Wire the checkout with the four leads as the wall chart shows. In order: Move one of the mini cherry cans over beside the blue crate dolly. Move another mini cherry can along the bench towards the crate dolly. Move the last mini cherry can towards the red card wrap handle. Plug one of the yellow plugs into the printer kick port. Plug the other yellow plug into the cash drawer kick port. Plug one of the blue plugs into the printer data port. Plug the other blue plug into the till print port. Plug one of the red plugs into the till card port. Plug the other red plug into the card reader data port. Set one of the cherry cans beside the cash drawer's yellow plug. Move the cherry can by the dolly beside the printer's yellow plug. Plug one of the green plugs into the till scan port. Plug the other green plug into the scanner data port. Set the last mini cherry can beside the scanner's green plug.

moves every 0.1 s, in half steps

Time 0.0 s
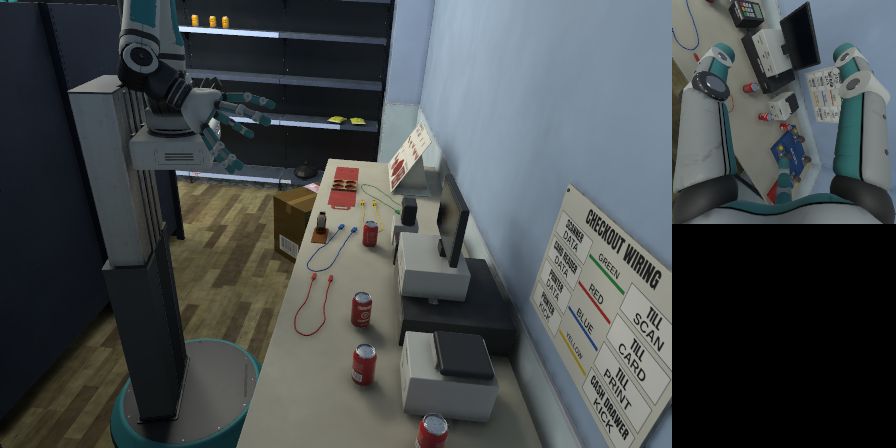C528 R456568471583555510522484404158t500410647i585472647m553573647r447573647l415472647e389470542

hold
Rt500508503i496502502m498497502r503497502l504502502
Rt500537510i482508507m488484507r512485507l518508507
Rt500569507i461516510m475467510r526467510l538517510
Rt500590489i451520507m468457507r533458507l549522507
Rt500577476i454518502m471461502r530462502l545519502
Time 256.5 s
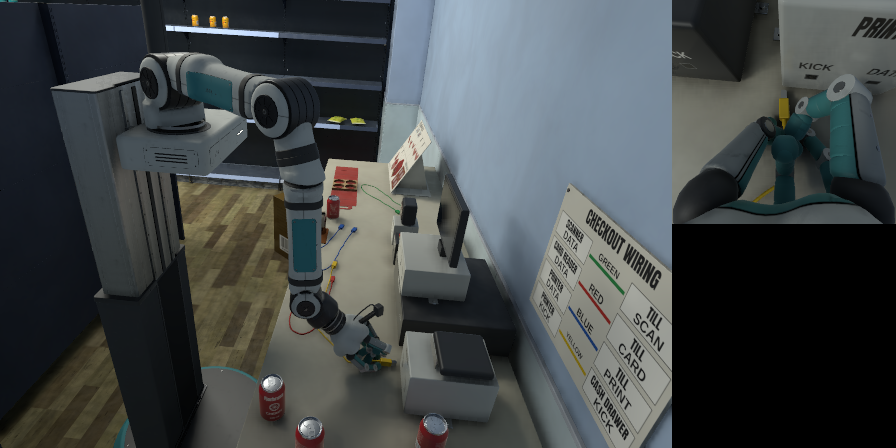C528 R536688430571571501444557441024t500521615i519490606m505513646r515480582l483495646e479543439

R514496501m507499500
Rm504499500
Rm499500500r498501507l501500500
hold
hold
Rm497497500l504501500
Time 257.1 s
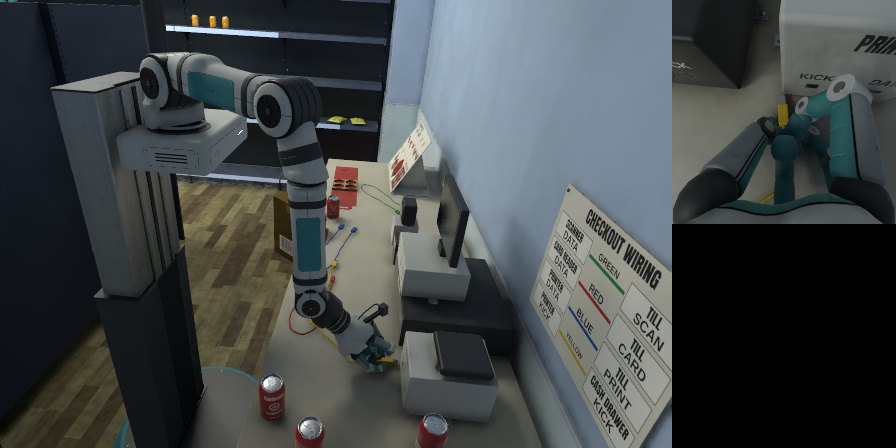C528 R538688430571571501444557441025t500521615i519490606m510513647r515480582l484495646e480543440

hold
Rl504502500
Rm498497500l504502500
Rm497497500
Rl503503500
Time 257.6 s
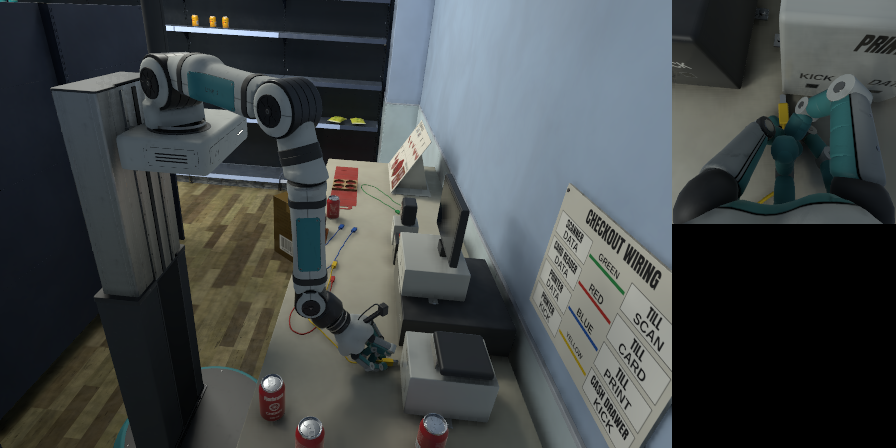C528 R538688430571571501444557441024t500521616i519490606m509511648r515480582l487495648e480543440

hold
Rm496496498l504504498
Rl505503498
Rr499501507
hold
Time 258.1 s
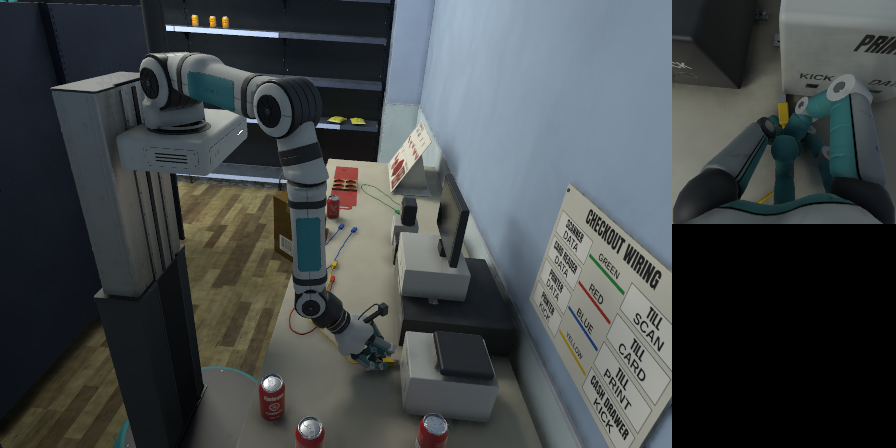C528 R538688430571571501444557441023t500521615i519490606m508511649r515480582l488496649e480543440

hold
R487476500500494500500
R476454501498490499500
R474442500498484499500
R480444502501480498500
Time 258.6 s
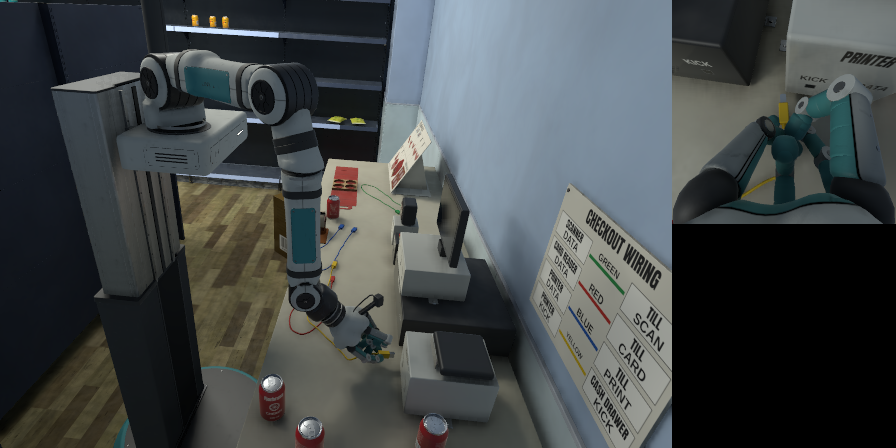C528 R534680430571571506448557436023t500521616i519490606m508511649r515480582l488496649e477535437

R492448504505474497500
R501454506505472497500
R502458507504470498500
R502458507503468500500
R504458508500466500500
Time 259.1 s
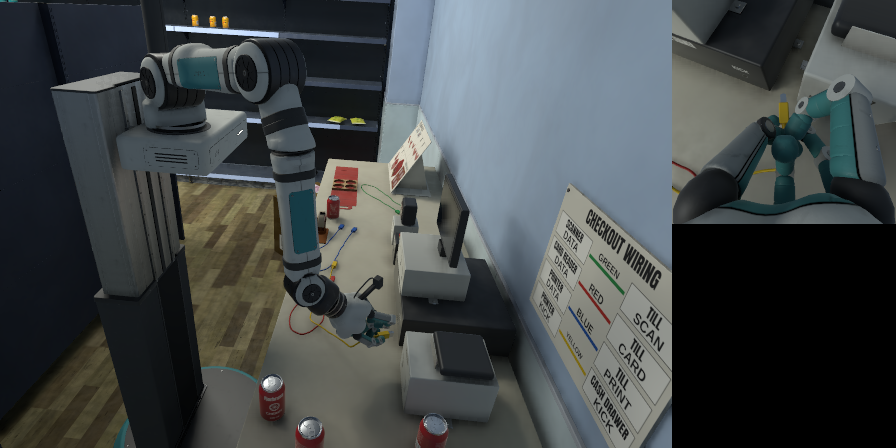C528 R534668432568569526467560427023t500521615i519490606m508511649r515480582l488496649e473526434

R505460507497466500500
R505462507496466502500
R508464509496466505500
R517470514496468502500
R524478518497468500500
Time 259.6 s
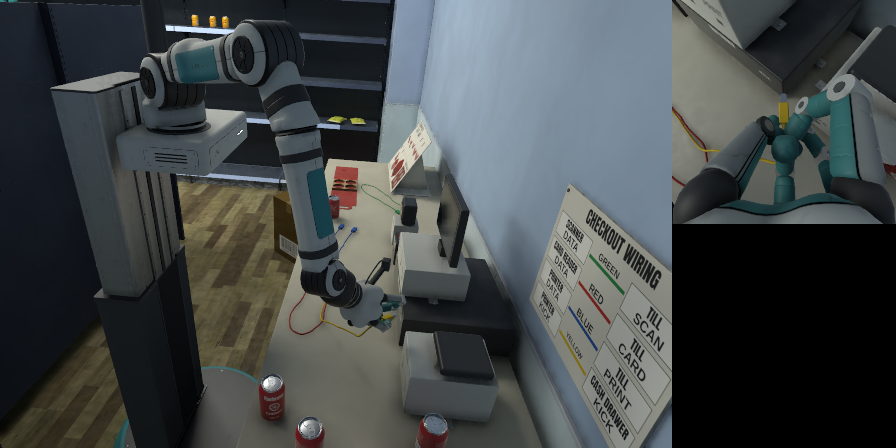C528 R536659435555571543490557418023t500521616i519490606m508511649r515480582l488496649e472520435

R530484520500470500500
R536488519500472500500
R541492523500472500500
R543494523500472500500
R543496523500472500500
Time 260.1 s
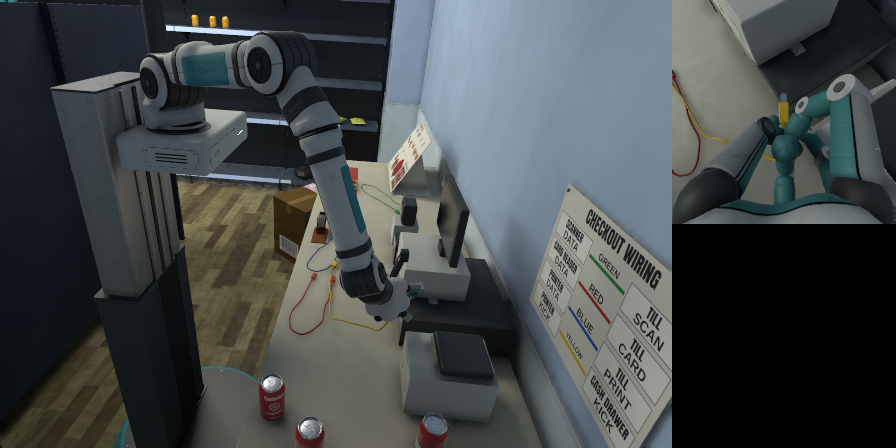C528 R545656440543572555510556418023t500521615i519490606m508511649r515480583l488496649e477525440

R542496522497474500500
R533496520497480500500
R523494513497486500500
R509496508
hold
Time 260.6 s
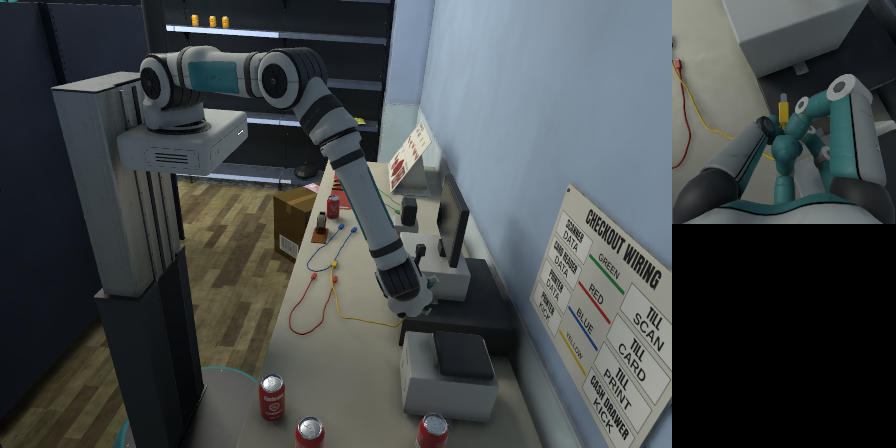C528 R555656445531573561526555421023t500521616i519490606m508511649r515480582l488496649e482531444

hold
hold
R509508518500496500500
R518520535500492500500
R520526542500492500500
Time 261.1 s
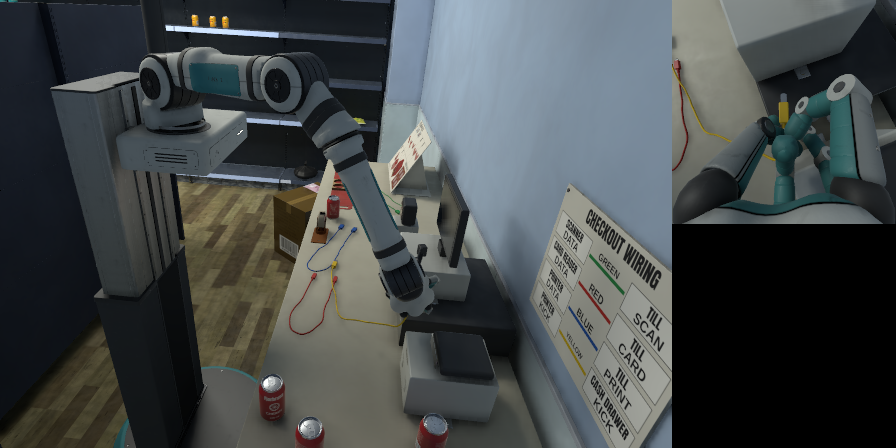C528 R556658448529573562528555421023t500521615i519490606m508511649r515480583l488496649e483534445

R516526537500492500500
R508524528
R503520518
R498518512
R498518509
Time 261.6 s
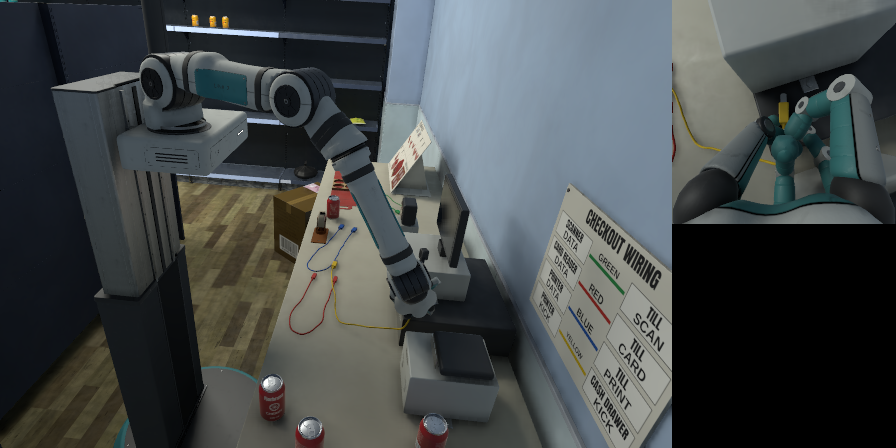C528 R559665455527573563530555423023t500521616i519490606m508511649r515480582l488496649e486540449

R498512506
hold
hold
hold
Rm502503500r498501507l496499500
hold
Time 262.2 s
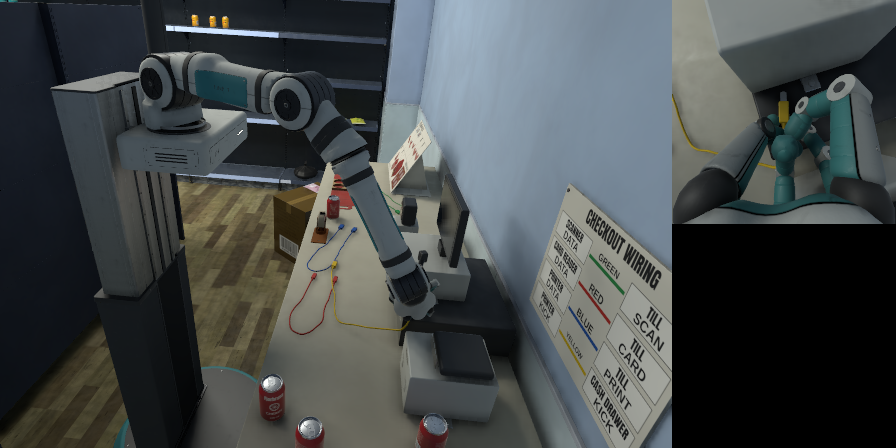C528 R559666455527573563530555422023t500521615i519490606m510510648r515480583l488494648e486542449

hold
Rm501504500l496500500
Rl495500501
Rm501505501l493500502
hold
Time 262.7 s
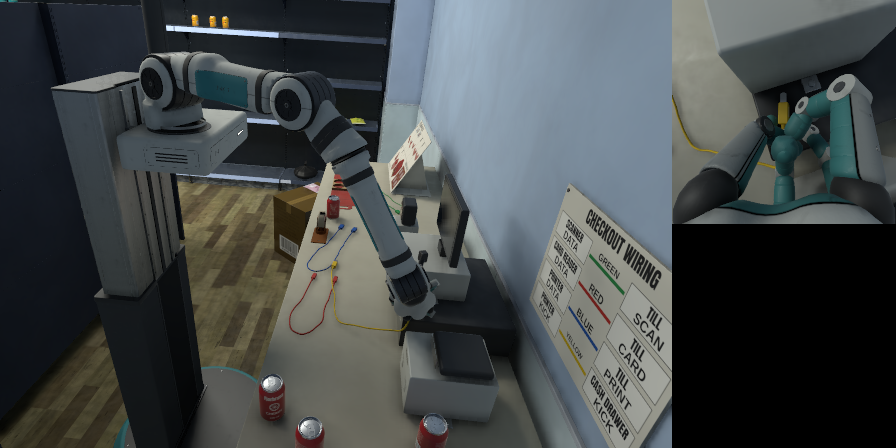C528 R559666455527573563531555422025t500520616i519490606m511512647r515480582l485493648e486542449

hold
hold
R497496500
R497492500
R497492500m502502502l499500501
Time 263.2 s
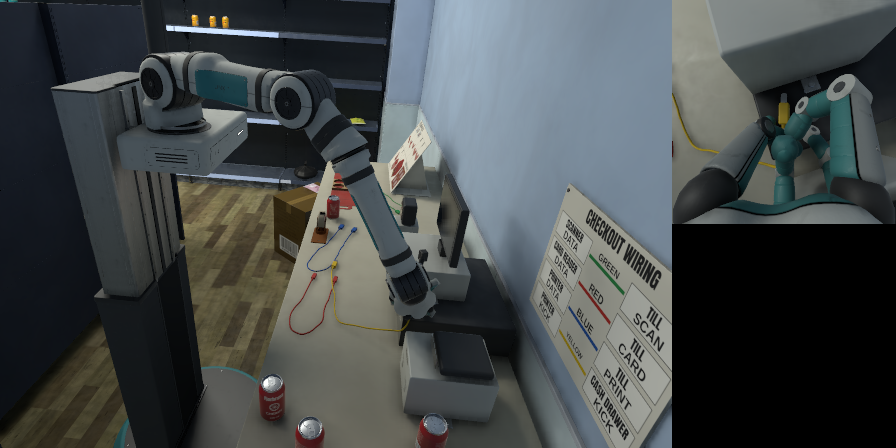C528 R559665455527573563530555422026t500520616i519490606m511515648r515480583l482493649e486541449

R497494500
Rm501501500l500499500
Rm502504500l496499500
Rl496500500
Rm502504500l496500500
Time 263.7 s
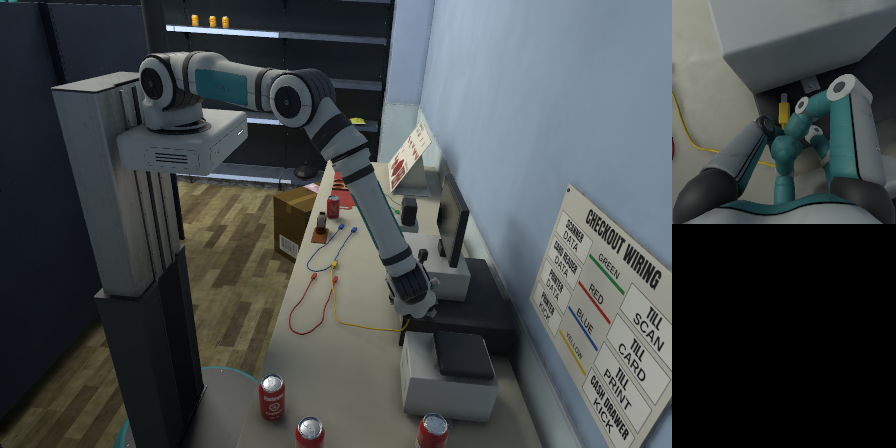C528 R559665455527573563530555422029t500520616i519490606m514518649r515480582l479493649e486540449

Rl496500500
Rm500501499
R499496502l499500499
R499490504m499499499
R501484506m499499498l501500499
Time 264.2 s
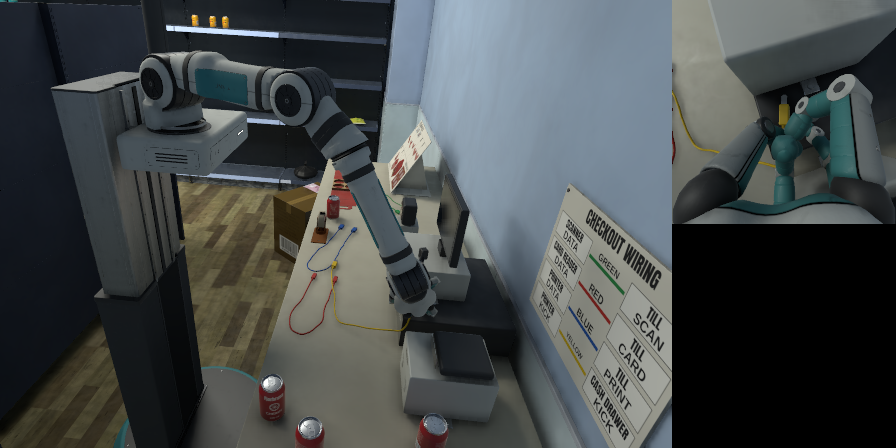C528 R559664456527573563530555422030t500520616i519490606m514519648r515480583l477493648e486540449

R501484508l501500498
R501486508l502500498
Rl501500499
hold
R497498500500498500500
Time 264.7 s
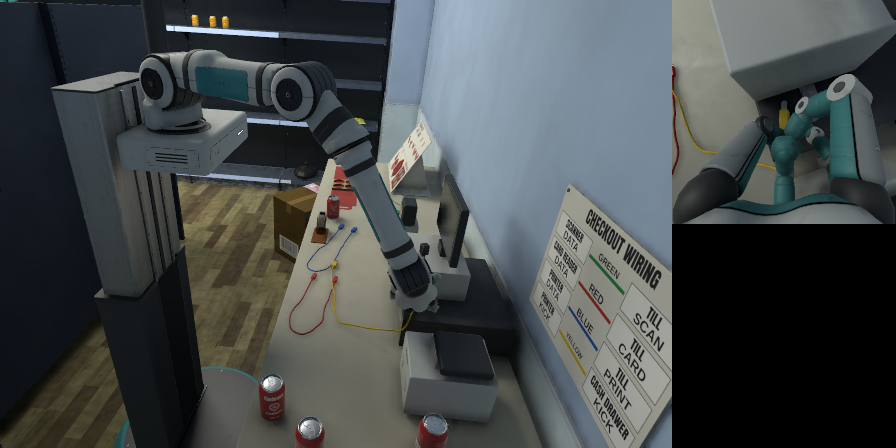C528 R560662457527573563531555422029t500520616i519490606m513518646r515480582l479493647e486537450

hold
Rr499501508
R497500500
R493502502
R489504504
R488504505
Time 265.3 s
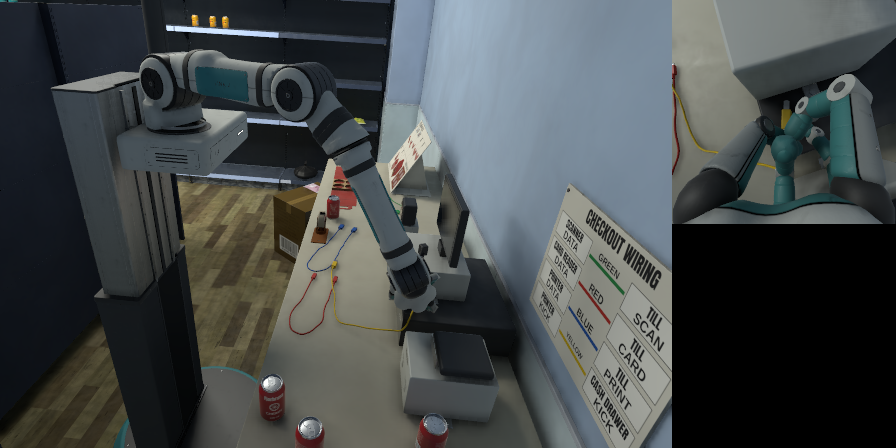C528 R559663457527573563531555423029t500520616i519490606m513518646r515480582l479493647e486537450

R488500505
R488498505
R489498504
R489498504
R491498505
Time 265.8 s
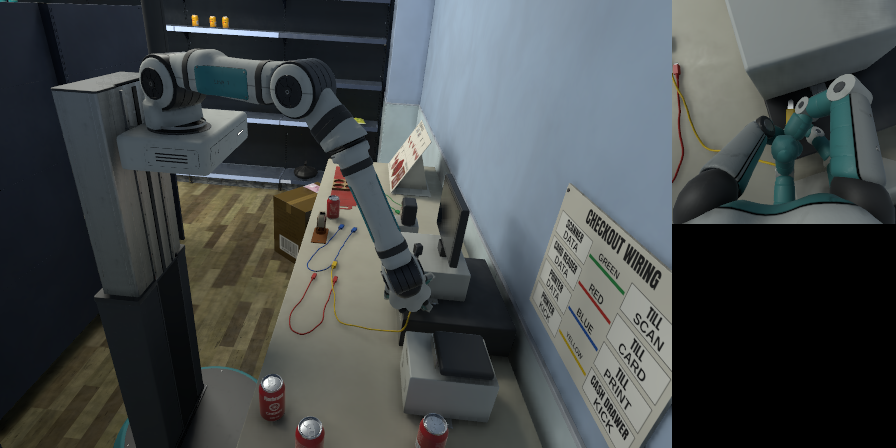C528 R556663458527573563531555423029t500520616i519490606m513518646r515480582l479493647e486536450

hold
R496498502
hold
hold
R504500498
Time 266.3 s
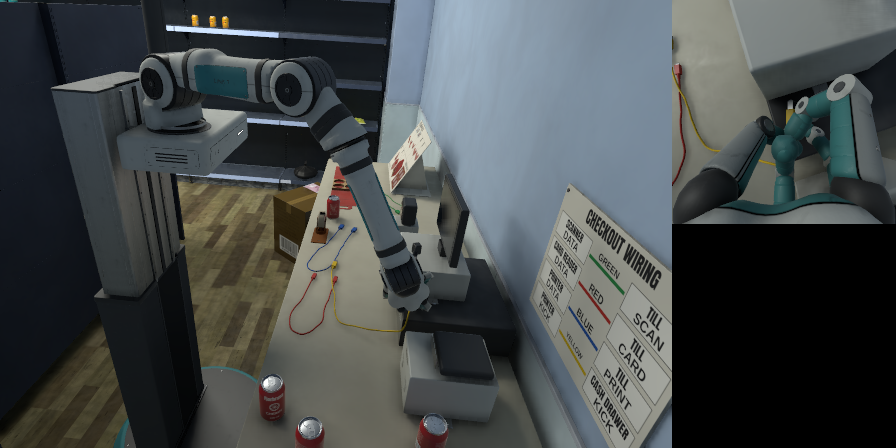C528 R555663459527573563531555423029t500520616i519490606m513518646r515480582l479493647e486535450

R509500495
R508504496
R505506497
R501506498
R500504500
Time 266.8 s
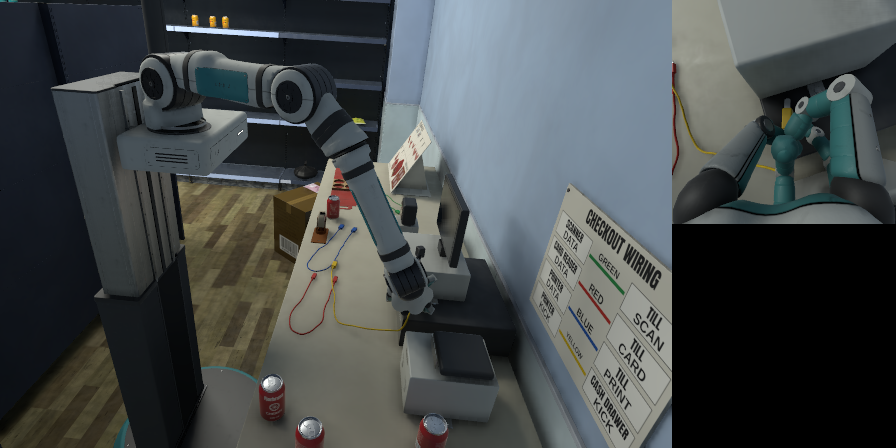C528 R558665458526573563531555423029t500520616i519490606m513518646r515480582l479493647e486538450

hold
hold
R497498500
hold
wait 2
R503498500
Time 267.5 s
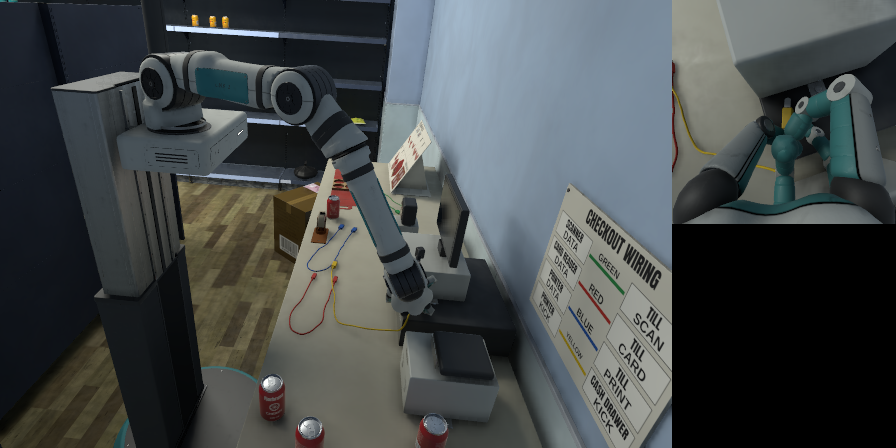C528 R558665458527573563531555423029t500520616i519490606m513518646r515480582l479493647e486539450

R505498497
hold
R500498500
hold
hold
Rm498497500l504501500
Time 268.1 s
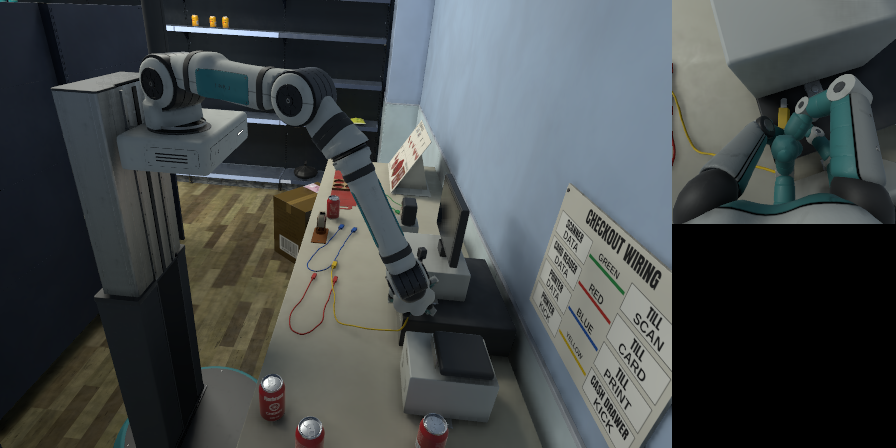C528 R559665457527573563531555423029t500520616i519490606m513518646r515480582l479493647e486540450

hold
Rm498497500l504501500
Rm498497500l504502500
Rm498497500l504502500
Rm498497500
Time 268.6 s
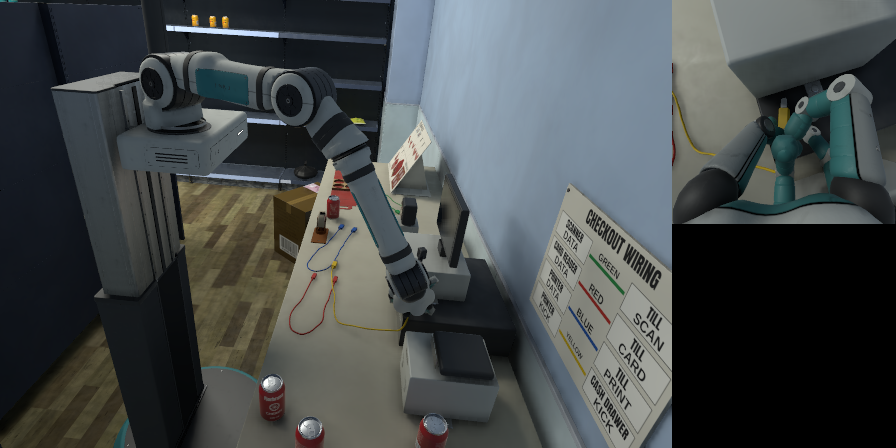C528 R559665457527573563531555423026t500520616i519490606m510514647r515480583l485495647e486540450

Rm498497500l504501500
Rm498497500l504501500
Rm498497500l504501500
Rm498497500l504501500
Rm497497500
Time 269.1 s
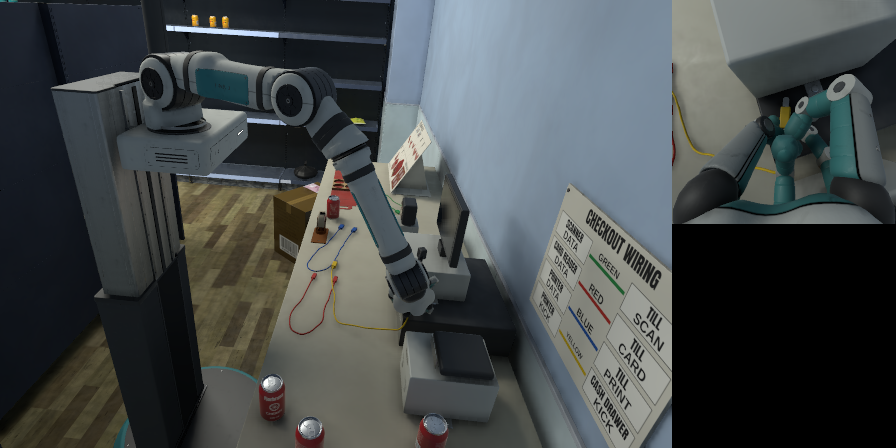C528 R559665457527573563531555423024t500520616i519490606m509512648r515480583l488495648e486540450

Rl504502499
Rl505503498
Rm496497499r498501507
R497496500500502500500m495496498
R494488498500506500500
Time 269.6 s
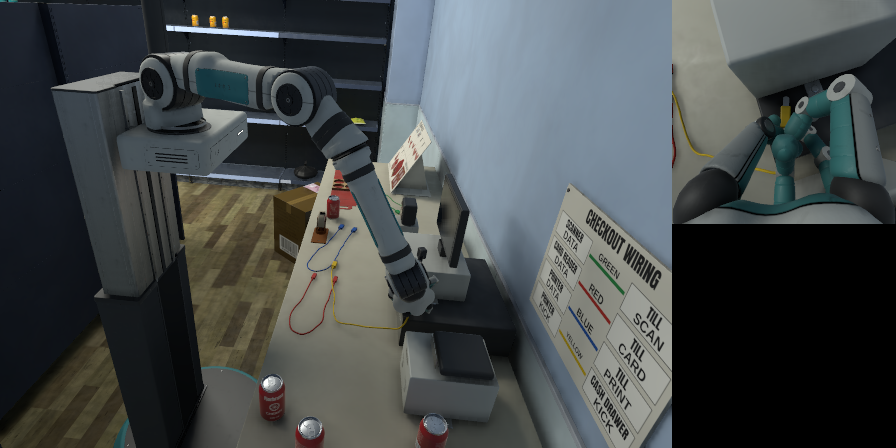C528 R558665457527573563530555422024t500520616i519490606m509512650r515480583l489496648e486539450

R493482496500512500500
R492484494503520500500
R491492495507526501500
R493498496509528502500
R493498496507530504500
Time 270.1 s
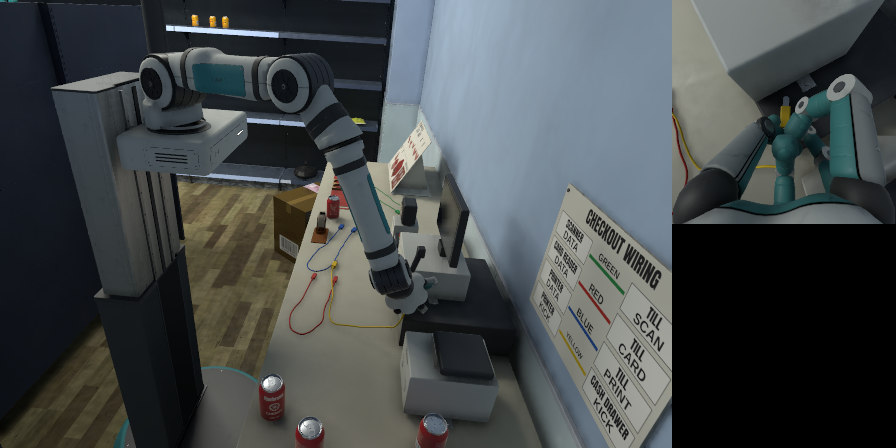C528 R557663456539571559513559421023t500520616i519490606m508512650r515481584l489496648e485533448

R491496495507532504500
R490496497507532504500
R490498497506532505500
R493496496506532505500
R493496496506532505500
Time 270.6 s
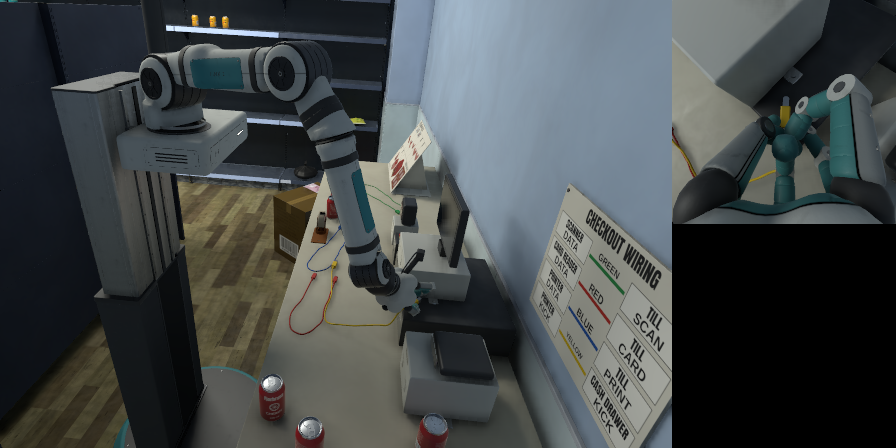C528 R556662454553569549486564425024t500520616i519490606m508512650r515481583l489496648e484528447

R493496496505532507500
R493496496505532507500
R491498498505532507500
R491498498506532505500
R493498499507532501500
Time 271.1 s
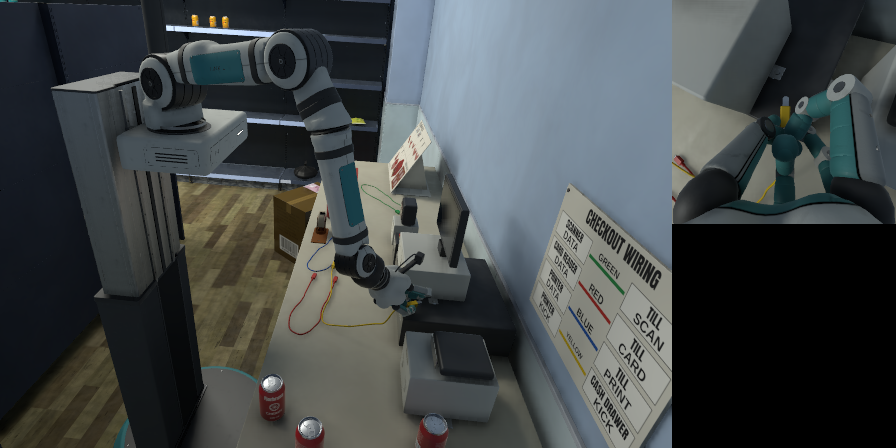C528 R554662453562570536461567437023t500520616i519490606m509512650r515481584l489496648e484523449

R494500501507532501500
R496500502507532501500
R496500502506532499500
R494500501504532498500
R493500502503532500500
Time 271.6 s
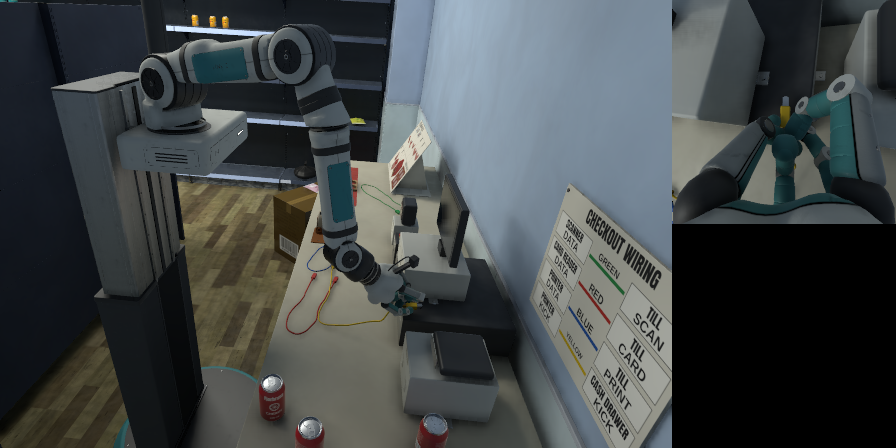C528 R554662453570568520445570455024t500520616i519490606m509512650r515481583l489496648e485522453

R495502503502532501500
R496500502500530500500
R496500502500528500500
R496500502499526502500
R497500500497520500500
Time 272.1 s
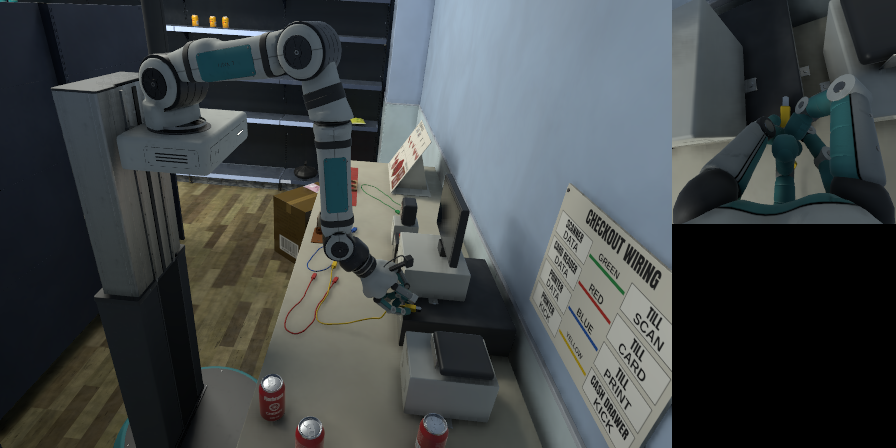C528 R553663453573569502435570470023t500520616i519490606m509512650r515481583l489496648e488520460

R497506500497512500500
R497512500500506500500
hold
hold
hold
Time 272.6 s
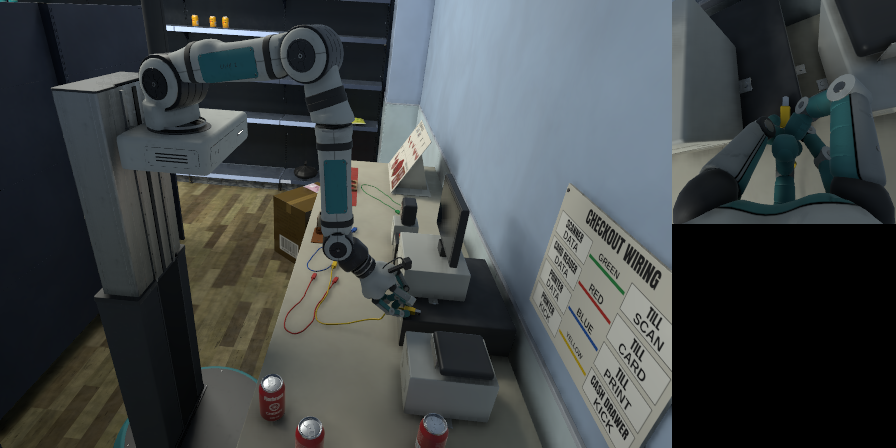C528 R553665452572569498433569474023t500520616i519490606m509512650r515481583l489496648e489522461

hold
hold
R498500499
hold
hold
hold
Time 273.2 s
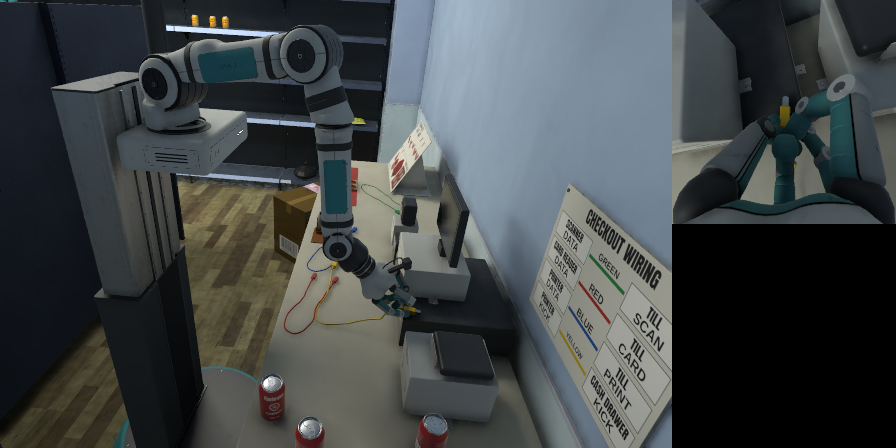C528 R553665452572569498433569474023t500520616i519490606m508511649r515481584l489495648e489522461

R496498499
R494498501
R496500502
R495500503
hold
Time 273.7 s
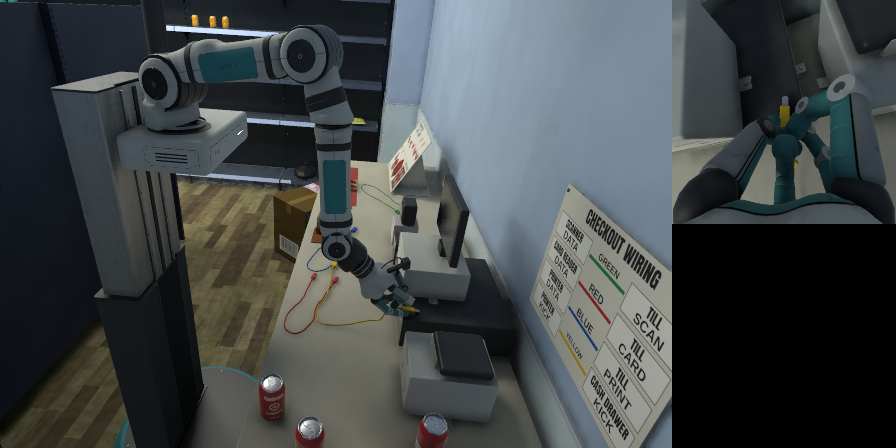C528 R552665453572569498433569474023t500520616i519490606m509511649r515481583l489495648e489522461

hold
hold
hold
Rm502503500l496499500
hold
Rr498501507
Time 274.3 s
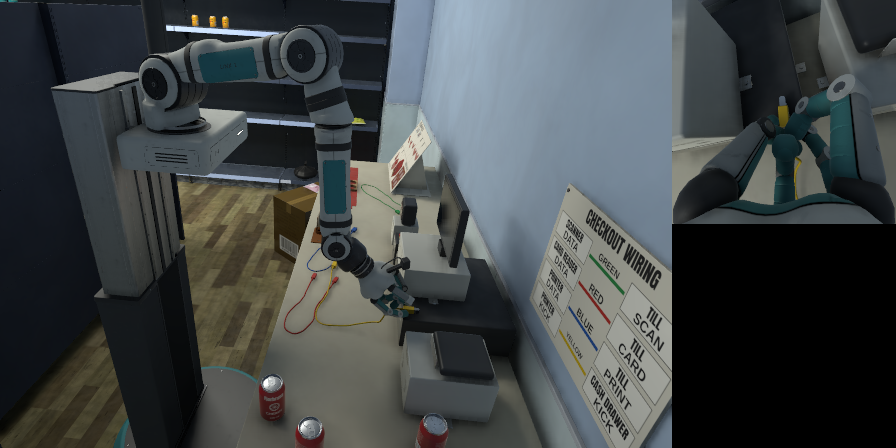C528 R552665453572569498433569474024t500520616i519490606m510512649r515481584l486494648e489522461

Rm503504501l496499500
Rm502505502l497499501
Rm500503502
Rm498501501
Rm496499500
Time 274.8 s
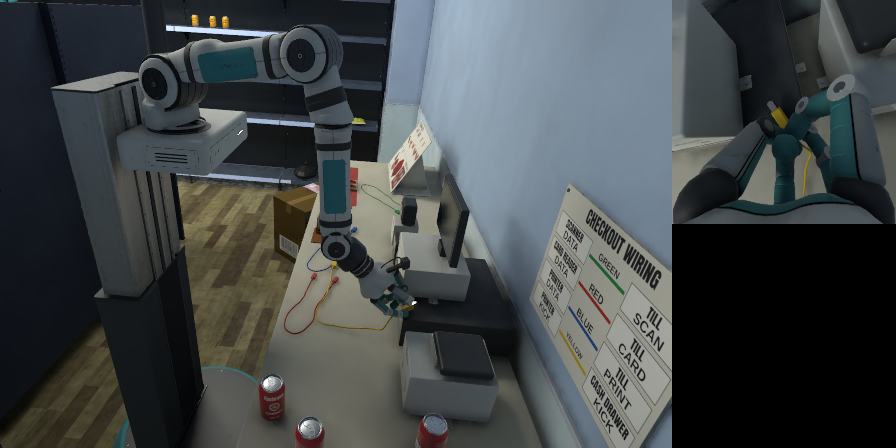C528 R552665453572569498433569474024t500520616i519490606m510512649r515481584l483493649e489522461

Rm496500500l501500500
hold
Rm498502501l501500499
Rm500504501l502501498
Rm502505501
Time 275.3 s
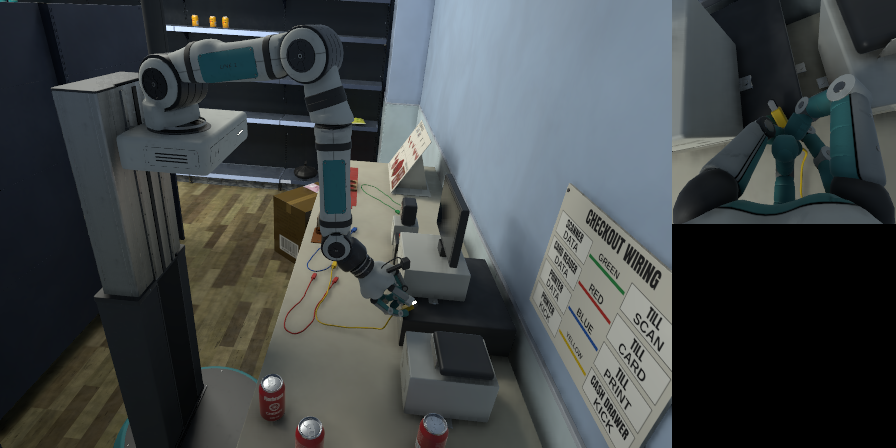C528 R552665453572569498433569473023t500520616i519490606m508511649r515481584l483493649e489522461

Rm502504501
Rm502504501
Rm501504500l499501500
Rm498498499l503503500
Rm494493496
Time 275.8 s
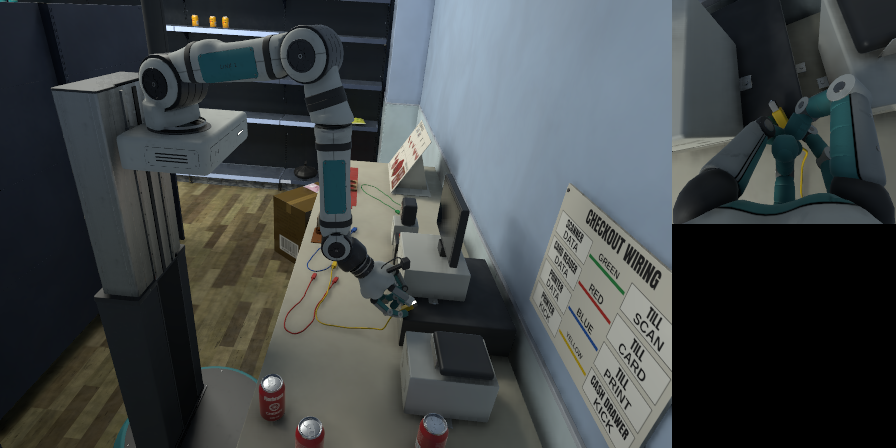C528 R552665453572569498433569474023t500520616i519490606m509512648r515481583l484495648e489522461

Rl504502499
Rl506502498
Rm496496497l507503497
hold
Rm496497497l505504497
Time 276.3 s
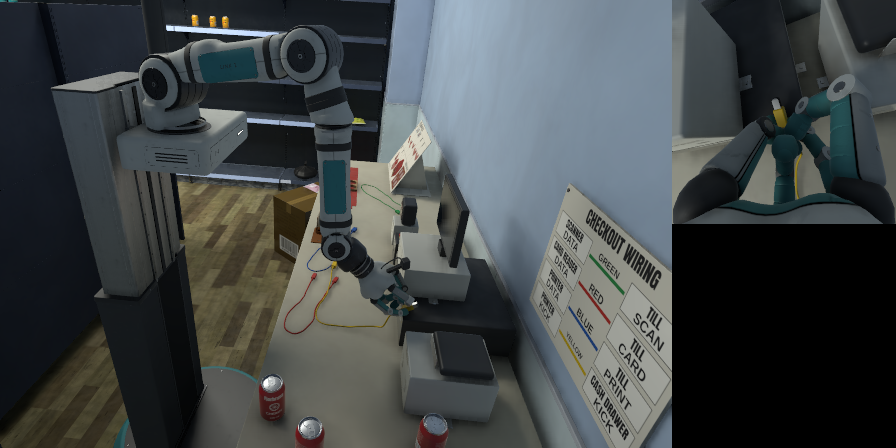C528 R552665453572569498433569474021t500520616i519490606m507509647r515481584l486494649e489522461

hold
hold
hold
R498496499
R498494499
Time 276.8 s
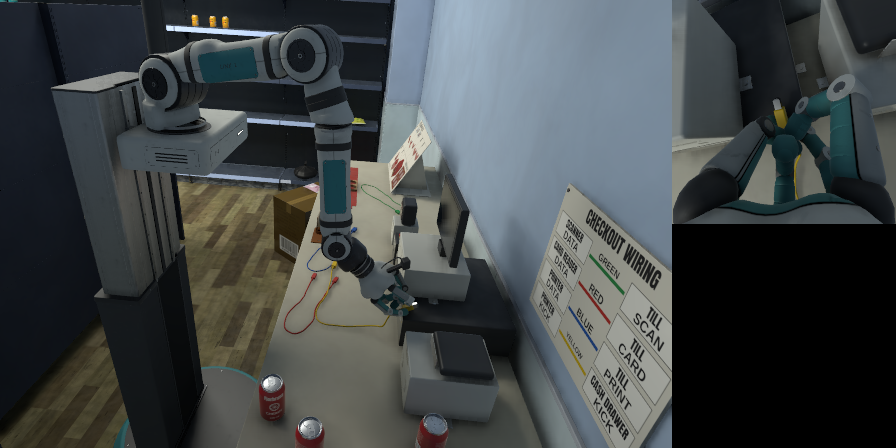C528 R552665453572569498433569474021t500520616i519490606m507510647r515481584l486494649e489522461

R497492500
R497492500
hold
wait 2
R500498500
R503498500 B498500500
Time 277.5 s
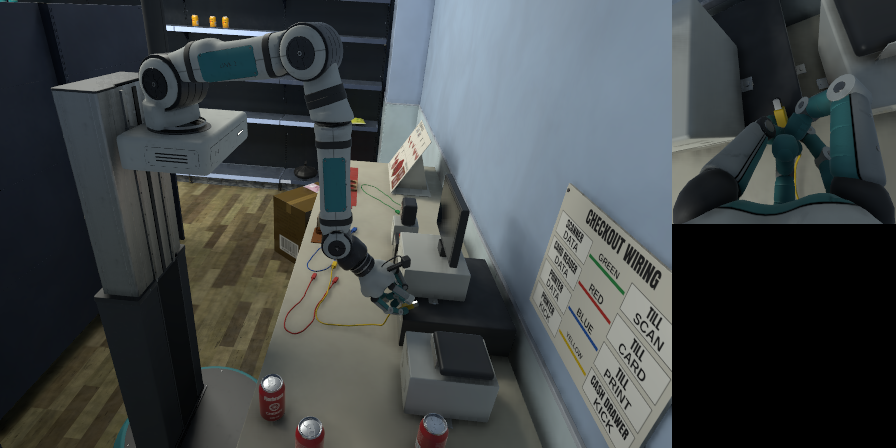C528 R552664453572569498433569474021t500520616i519490606m507510647r515481584l486494649e489521461

R507498498 B495501500
R511498496 B493501499
R515496497 B491501499
R518498497 B489502500
R522498495 B488502500
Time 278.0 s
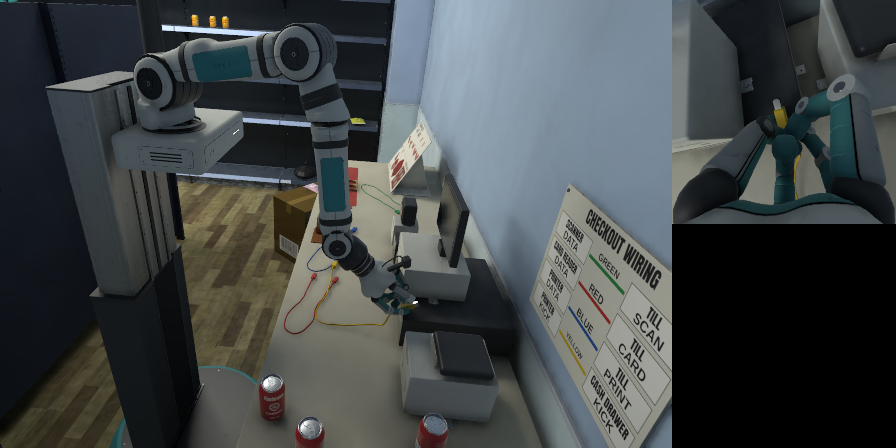C528 R553664453572569498433569474021t500520617i519490606m507510647r515481583l486494649e485521463

R525498495 B487502499
R528498494 B486502499
R528498494 B485503499
R531496494 B484503499
R528498494 B484503499
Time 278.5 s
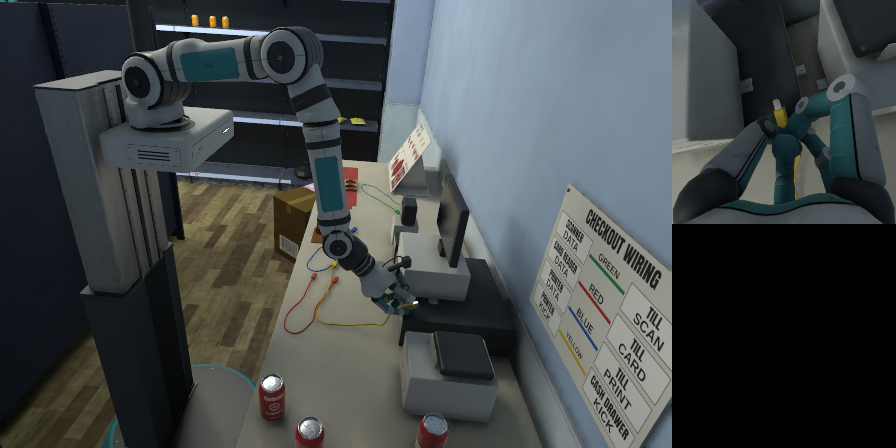C528 R553664453572569497433569474021t500520616i519490606m507510647r515481584l486494649e478524465

R525498495 B485502499
R526498493 B486502499
R526498493 B487502499
R522498495500498500500 B489502499
R518498497 B490502500
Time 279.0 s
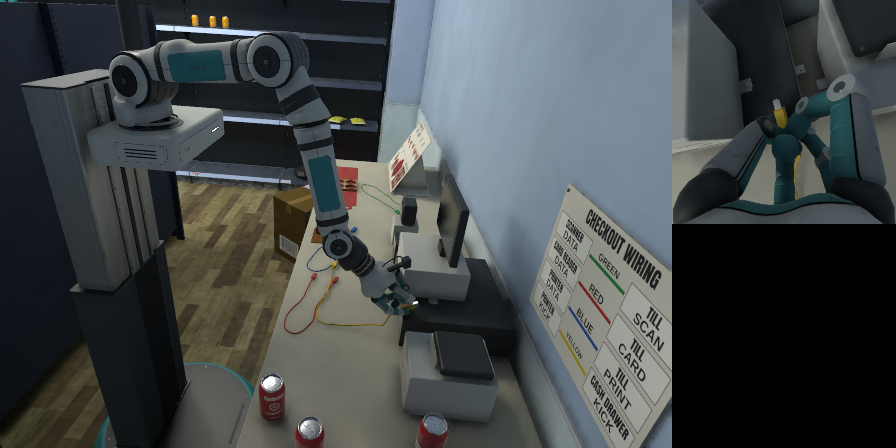C528 R553664452572569498433569474021t500520616i519490606m507510647r515481584l486494649e472526467

R514498496 B492501500
R507498498 B494501500
R504498498 B497501499
hold
hold
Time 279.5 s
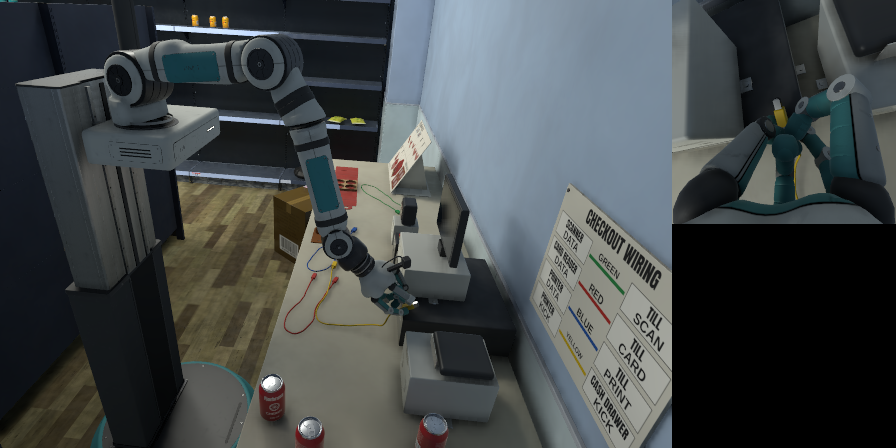C528 R552664452572569498433569474021t500520616i519490606m507510647r515481584l486494649e469527468

hold
hold
hold
R497496500498492499500
R500494500497484500500
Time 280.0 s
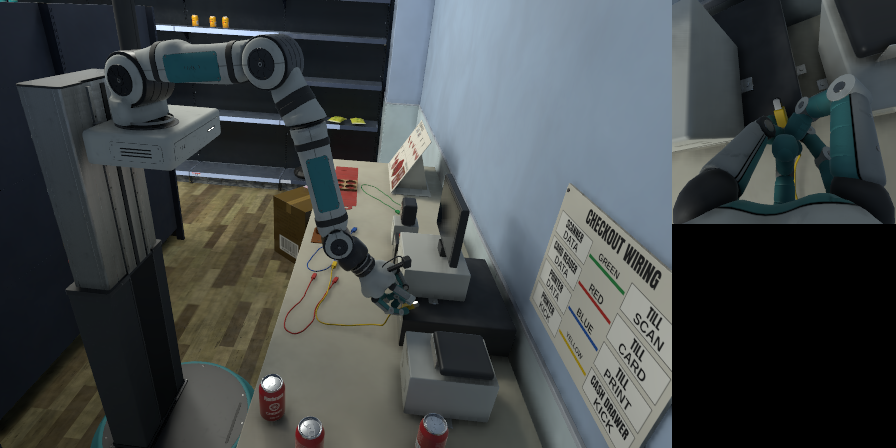C528 R553664453573569499434569472021t500520616i519490606m507510647r515481584l486494649e469527468

R500494500497478500500
R500492500496472499500
R500492500496470499500
R502492501494470501500
R500492503492468501500
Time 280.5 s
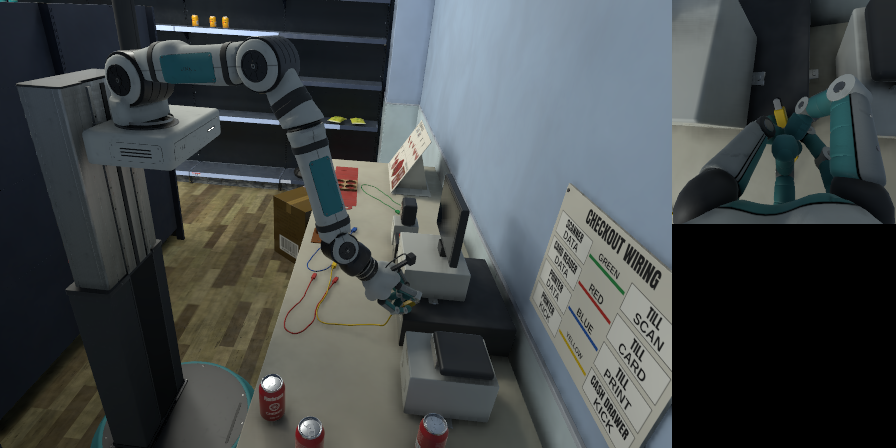C528 R553663453571569514443568453021t500520616i519490606m507510647r515481584l486494649e467528463

R502492501492468501500
R500492500492470501500
R502492501492470501500
R500492503492468501500
R503494503490468500500
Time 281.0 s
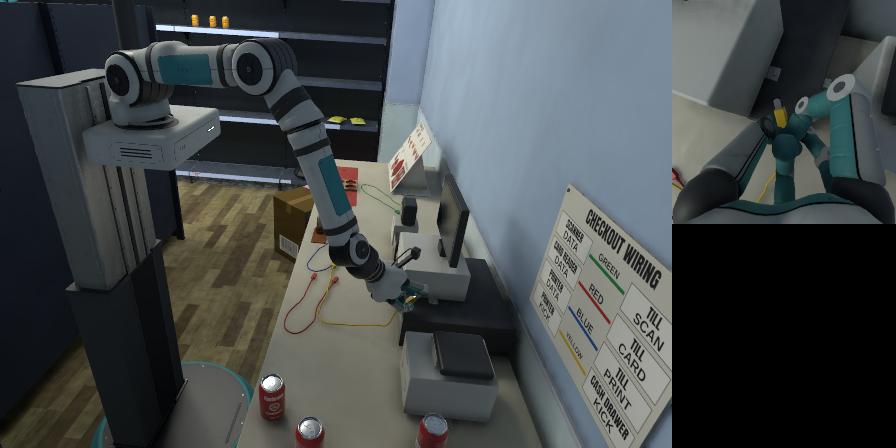C528 R554661454564572528460562433021t500520616i519490606m507510647r515481584l486494649e466529460

R506498502491470498500
R506500505493470499500
R506502505494468501500
R507502504494468501500
R506502502493470499500
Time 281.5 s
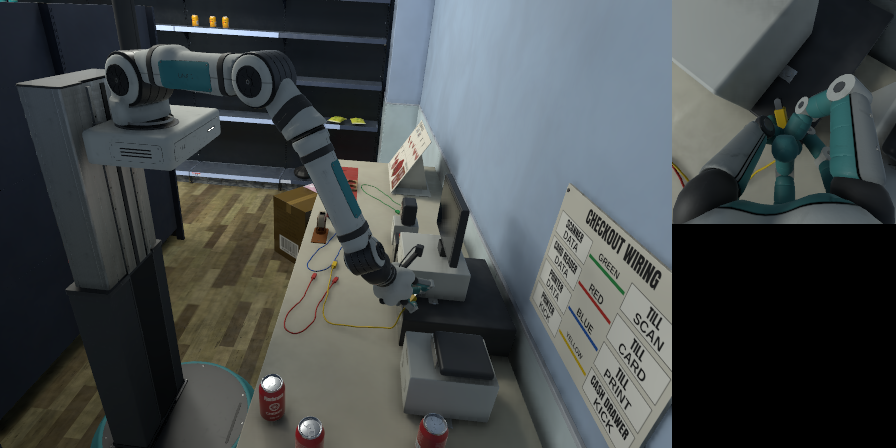C528 R556662455554574540482557420021t500520617i519490606m507510647r515481583l486494648e466535459

R506500505493472499500
R503502505493476499500
R503504503494482501500
R502510501496490502500
R499514502
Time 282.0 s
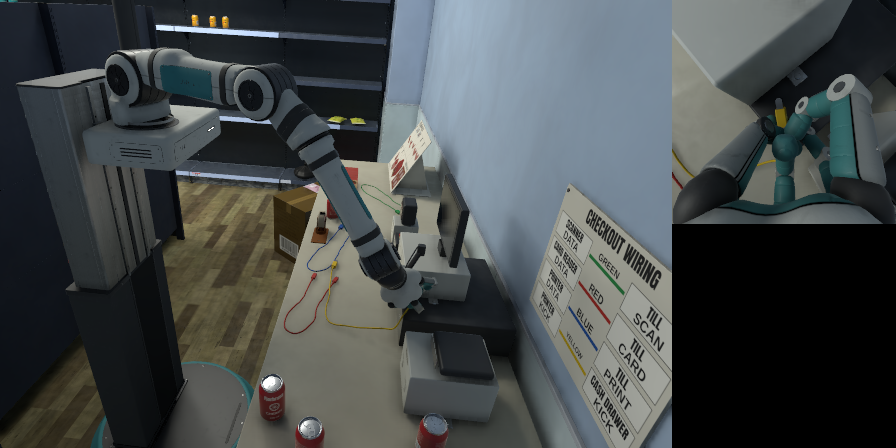C528 R557663456545577546497552415021t500520616i519490606m506510647r515481584l486494648e467541459

R496512502
hold
hold
Rm502503500l496499500
hold
